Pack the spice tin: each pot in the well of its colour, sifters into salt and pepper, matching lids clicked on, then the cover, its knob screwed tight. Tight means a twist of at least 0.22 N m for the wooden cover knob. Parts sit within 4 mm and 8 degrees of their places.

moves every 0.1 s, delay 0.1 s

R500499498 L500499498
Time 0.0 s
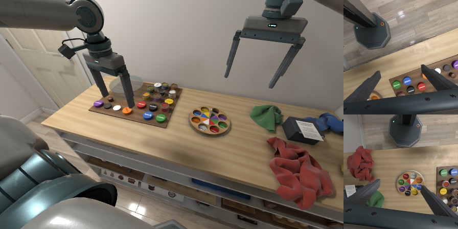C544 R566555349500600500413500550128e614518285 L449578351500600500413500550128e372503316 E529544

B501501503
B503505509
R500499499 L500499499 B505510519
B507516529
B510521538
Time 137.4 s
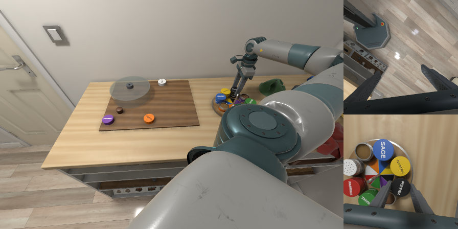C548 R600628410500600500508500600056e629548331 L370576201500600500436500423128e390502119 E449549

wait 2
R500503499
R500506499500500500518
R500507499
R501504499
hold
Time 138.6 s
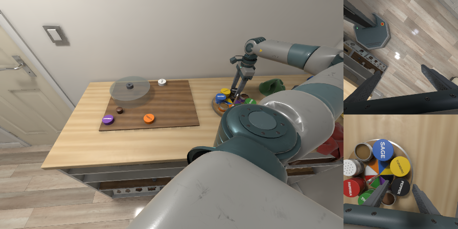C548 R600628410500600500508500600074e629547331 L370576201500600500436500423128e390502119 E449549

R447470479500510500500
R438478475500511500500
R433487474500511500506
R431493473500512501500e488501519
R431496472499512501500e486504522
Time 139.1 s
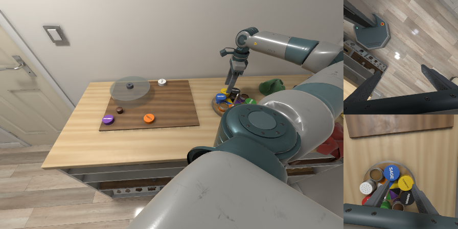C548 R581617403501600501520499598070e628546333 L370576201500600500436500423128e390502119 E449549

R431499472499512501500
R431501472499512501500
R431502472500511501500
R430504472500511501500
R431505472500511501500
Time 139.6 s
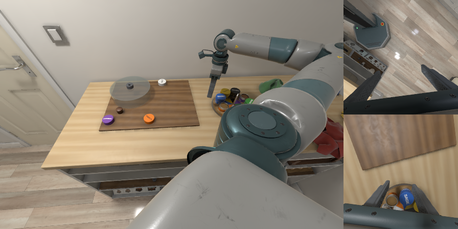C548 R554617393501600500536500593070e621547343 L370576201500600500436500423128e390502119 E449549

R431506473500512501500
R431507473499512500500
R431508473499512500500
R431508473499512500500
R431509472500512501500
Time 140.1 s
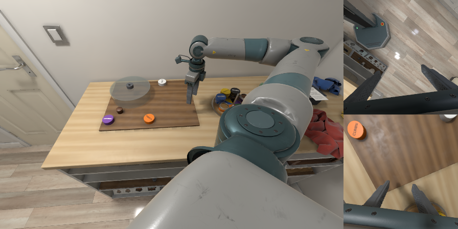C548 R526619383501600500550500587070e607548358 L370576201500600500436500423128e390502119 E449549

R432509472500512501500
R432510472500511501500
R432511473500511501500e433512535
R431512473500511501500e429510532
R432512474500512501500
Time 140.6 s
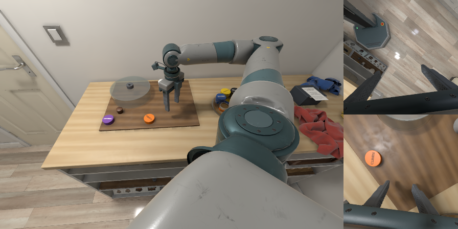C548 R500623373501600500563500578070e584553374 L370576201500600500436500423128e391502119 E449549

R437512475500511501500
R445511478500510501500
R458510482500507500500
R471508488500505500500
R484505492
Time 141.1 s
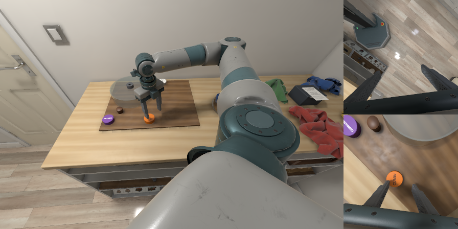C548 R476628365500600500573500568070e559557383 L370576201500600500436500423128e391502118 E449549

R493503496
R498501498500501501500
hold
hold
hold
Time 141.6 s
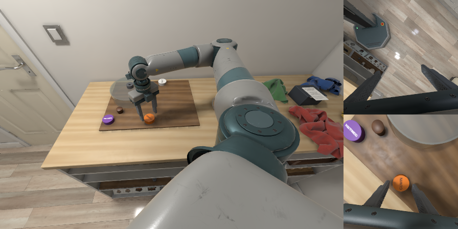C548 R472629363500600500575500566070e554558384 L370576201500600500436500423128e391502118 E449549

hold
hold
R501499500
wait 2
R502508500
R502516500
R502523500
R501523500
